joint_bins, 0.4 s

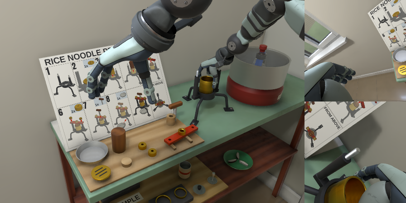R joints 124 29 -52 83 -35 1 2, 454 -619 119, -2 0 -100, 85 -52 -2, 56, tips 13 4 105, 20 72 106, 6 73 106, -8 36 47. L joints 146 -8 56 78 57 -25 -2, 538 -46 355, 0 0 -100, -100 0 0, 81, tips 13 10 103, 18 -89 104, 3 -89 105, -11 -90 102. Torso joints 720. Base. Camera 368 321 582, 26 -81 -52, -95 -32 2

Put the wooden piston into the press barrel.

133 126 125 130 127 125 128 204 128 127 128 128 131 128 128 129 128 128 126 134 128 128 128 128 128 128 128 255 128 128 128 128 128 128 128 128 128 128 128 128 128 128 128 128
